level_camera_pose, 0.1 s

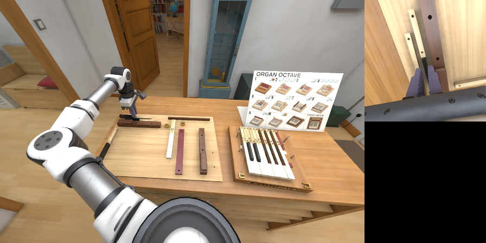R -263 489 541, 0 100 1, -6 1 -100, 13. Base. Camera 1459, 0 71 70, 100 0 0
R434622385500600501494501400013 B500500500

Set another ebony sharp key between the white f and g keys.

R435625385500600501495501400013
